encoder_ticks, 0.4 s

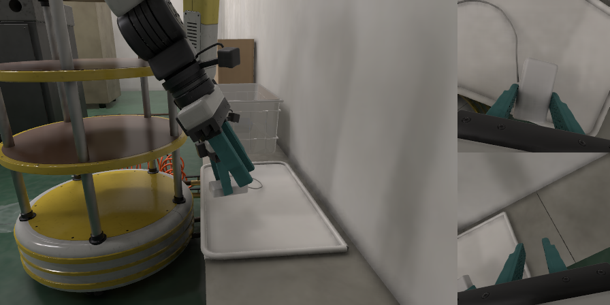R joints 26 88 22 81 21 -5 98, 690 -110 247, 39 33 -86, 53 -84 -8, 32. L joints -15 107 -10 85 24 -20 51, 473 89 80, 20 11 -97, 83 -54 11, 56. Camera 977 -490 450, -61 72 -33, 77 64 -1
2345,3050,2299,2971,2284,1989,3161,32,1883,3260,1929,3020,2327,1816,2630,56

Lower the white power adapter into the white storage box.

2346,3050,2299,2971,2284,1989,3161,32,1884,3252,1930,3031,2326,1813,2630,46
